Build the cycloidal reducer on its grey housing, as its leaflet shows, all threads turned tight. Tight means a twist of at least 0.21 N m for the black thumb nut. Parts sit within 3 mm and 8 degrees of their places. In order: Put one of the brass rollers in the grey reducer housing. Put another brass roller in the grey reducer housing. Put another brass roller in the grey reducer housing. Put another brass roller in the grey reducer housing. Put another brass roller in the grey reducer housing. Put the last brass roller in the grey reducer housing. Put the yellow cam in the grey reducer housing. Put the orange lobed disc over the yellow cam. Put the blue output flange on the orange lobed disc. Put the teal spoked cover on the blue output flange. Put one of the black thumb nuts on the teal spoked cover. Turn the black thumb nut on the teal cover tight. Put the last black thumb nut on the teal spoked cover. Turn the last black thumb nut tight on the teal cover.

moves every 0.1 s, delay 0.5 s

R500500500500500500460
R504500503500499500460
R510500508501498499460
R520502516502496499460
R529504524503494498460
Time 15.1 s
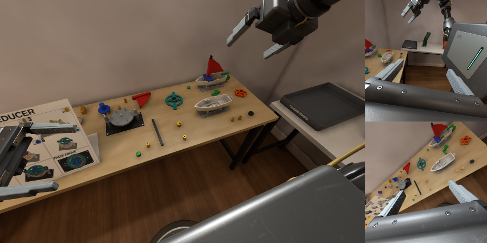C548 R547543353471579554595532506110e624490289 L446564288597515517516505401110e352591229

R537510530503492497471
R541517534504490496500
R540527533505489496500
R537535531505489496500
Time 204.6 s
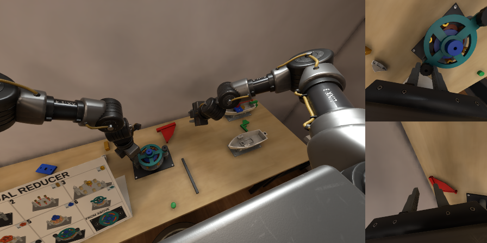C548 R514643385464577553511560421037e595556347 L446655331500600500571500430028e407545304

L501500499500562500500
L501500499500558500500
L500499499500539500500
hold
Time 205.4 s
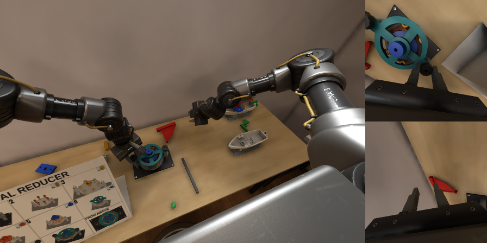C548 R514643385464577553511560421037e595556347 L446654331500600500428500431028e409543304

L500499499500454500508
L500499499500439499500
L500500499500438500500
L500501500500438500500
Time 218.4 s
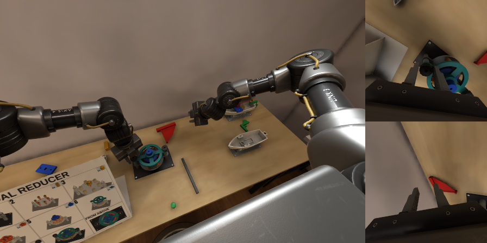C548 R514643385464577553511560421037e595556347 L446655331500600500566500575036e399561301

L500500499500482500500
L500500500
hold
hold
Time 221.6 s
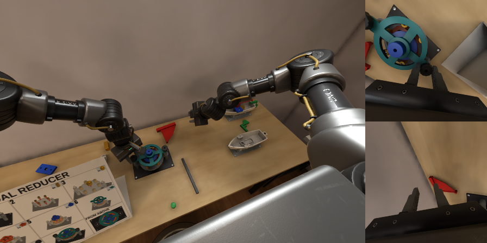C548 R514643385464577553511560421037e595556347 L446655331500600500428500431028e408544304

L500500499500440500500
L500500500500438500500
L500499500500438500500
L500500500500439500500
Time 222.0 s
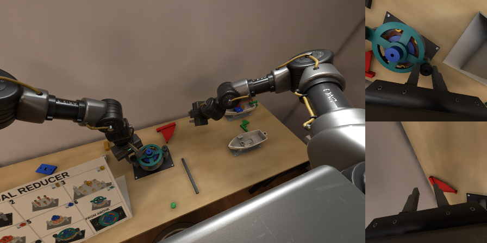C549 R514643385464577553511560420037e595556347 L446655331500600500423500436028e409543304

L500500500500439500500
L500500500500439500500
L500500500500439501500
L499500500500438501500
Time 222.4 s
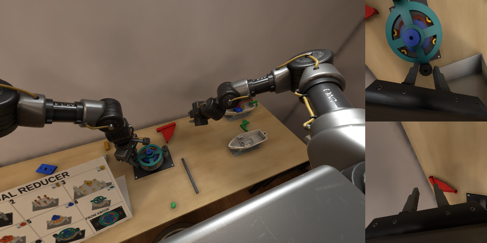C548 R514643385464577553511560421037e595556347 L446655331500600500488500401036e405548304

L500500500500439500500
L500500500500439500500
L500500500499439500500e498512498
L500500500499439500500e499504499
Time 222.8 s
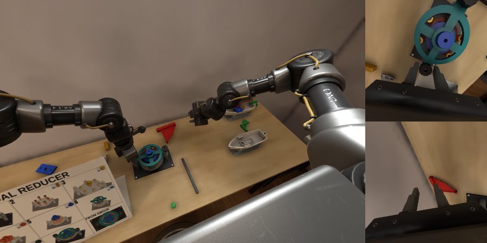C548 R514643385464577553511560421037e595556347 L446655331501600500564500423036e402554303

L500500500500439500500e501500501
L500500499500439501500e500497500
L500499500500439501500e502498501
L500500500500442500500
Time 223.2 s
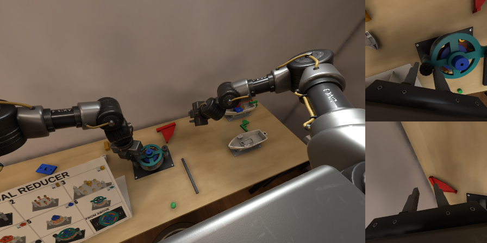C548 R514643385464577553511560421037e595557347 L446655331500600500600500504036e399562301

L500500500500461500500
L499500500500482500500
hold
hold
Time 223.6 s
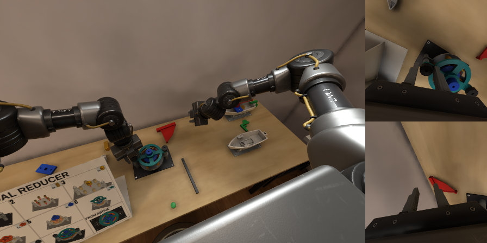C548 R514643385464577553511560421037e595556347 L446655331500600500574500567036e399561301

L501500499
L501500499500512500464
L500500499500531500500
L500500500500547500500e504487503
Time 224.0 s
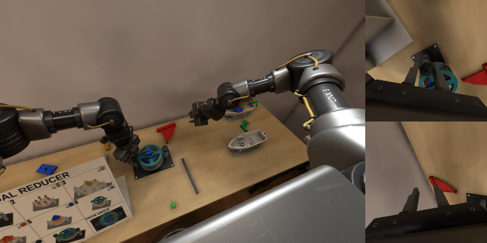C548 R514644385464577553511560421037e595557347 L446656331500600500537500593036e399563301

L500500500500554500500
L500500500500555500500
L500500500500555500500
L500500500500555500500
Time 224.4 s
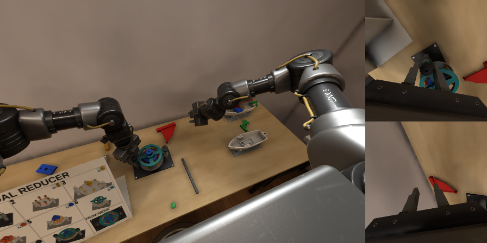C548 R514644385464577553511560421037e595557347 L446656331500600500551500586030e399562301

L500500500500556500500
L500500500500555500500e506484504
L500500500500555500500
L500500500500556500500
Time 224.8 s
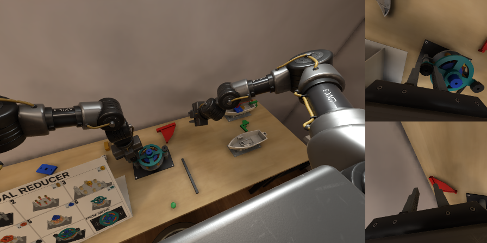C548 R514644385464577553511560421037e595557347 L446656331500600500592500540029e401559302

L500500500500555499500
L500500500500545499500
L500500499500525500500
L500500499500509500500
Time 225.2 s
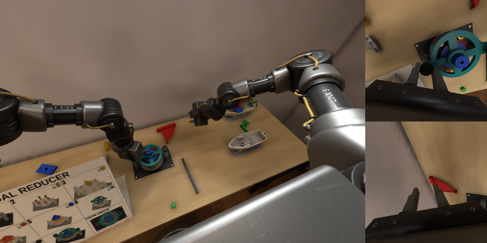C548 R514644385464577553511560421037e595557347 L446655331500600500595500468029e403554303

hold
hold
hold
hold
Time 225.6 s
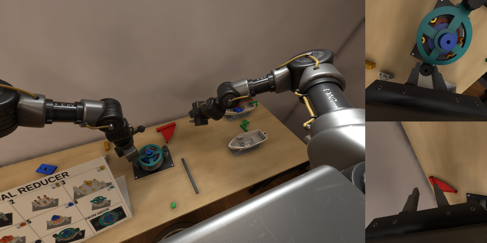C548 R514643385464577553511560421037e595556347 L446655331500600500556500417028e405549304

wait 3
L500500499500517500500
L500500498500531500500
L500500499500528500500
L500500499500514500500
hold
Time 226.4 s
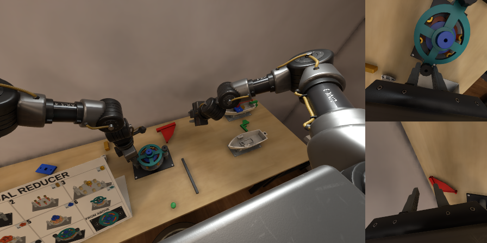C549 R514643385464577553511560421037e595556347 L446655331500600500554500416028e406548304

L501500499
hold
L501500499500501500510
L501500499500501500508
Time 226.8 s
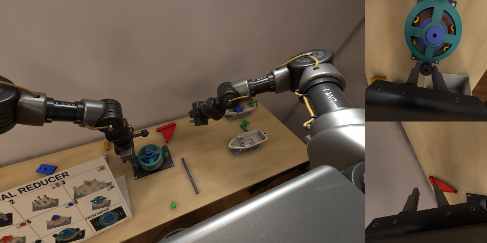C549 R514643385464577553511560421037e595556347 L446655331500600500528500404029e407546304

hold
hold
hold
hold
hold
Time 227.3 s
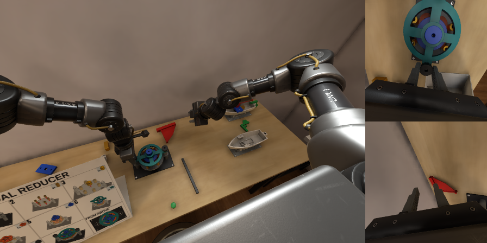C549 R514643385464577553511560421037e595556347 L446655331500600500527500404029e407546304

hold
L500499501
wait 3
L499491500500500500523
L499481500501500499500
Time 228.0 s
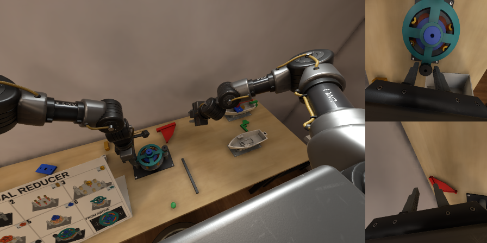C548 R514643385464577553511560421037e595556347 L446656330500600500526500403037e407546304

L499467503506501498500e489471492
L500458505512502496500
L499450509517502495500
L498446510519502494500
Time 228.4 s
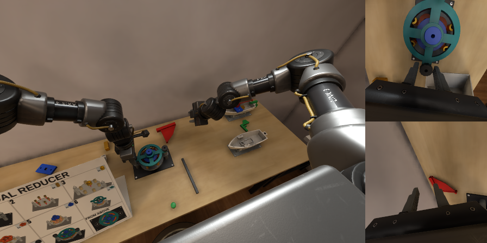C548 R514643385464577553511560421037e595556347 L446655331500600500526500403037e407546304

L497443512520501494500
L497443512521500494500
L496443515521499494500
L494444518521499494500e475475471
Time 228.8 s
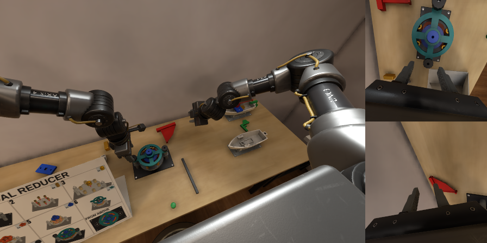C549 R514643385464577553511560420037e595556347 L446642332503599510525509403060e403537301

L490451522519499495500
L488459525517498495500
L488475524512498497500
L490488520508499498500
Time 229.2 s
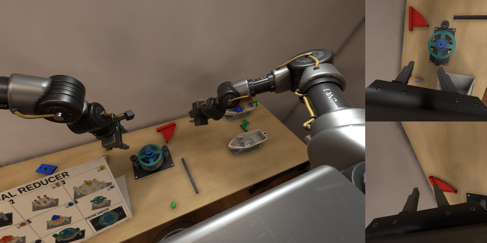C548 R514643385464577553511560421037e595556347 L445621337511592536525533409060e391524292

L495496512
hold
hold
L500500499
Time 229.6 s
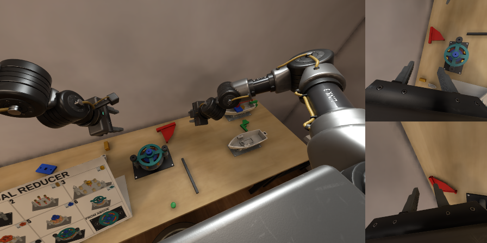C548 R514643385464577553511560421037e595556347 L442602345517580558530551420060e382517282

hold
hold
hold
L500501500
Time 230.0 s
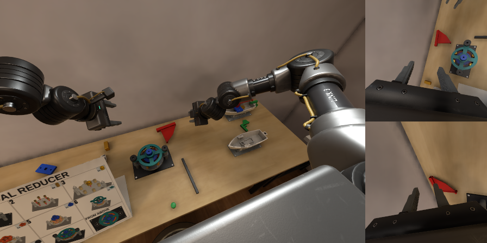C549 R514643385464577553511560420037e595556346 L440601349517577561531555422060e379518280

hold
hold
hold
hold
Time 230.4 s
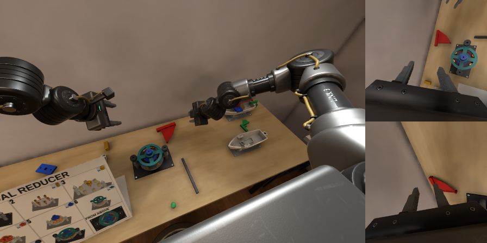C548 R514643385464577553511560421037e595556347 L440601349517577561531555422060e379518280

hold
hold
hold
hold
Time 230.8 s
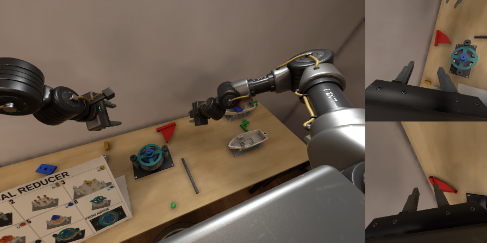C548 R514643385464577553511560421037e595556347 L440601349517577561531555422060e379518280

hold
hold
hold
hold
